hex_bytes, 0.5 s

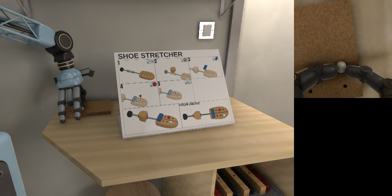R -290 291 757, 19 98 0, -1 0 -100, 12, tips 0 -22 157, 30 114 166, 0 13 159, -30 113 166. Base. Camera 318, 0 31 95, 100 1 0

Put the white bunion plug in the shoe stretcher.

91F7A16AF7E2863785FFF8008407F78007AA82F8007C37EB8007D0820800800800
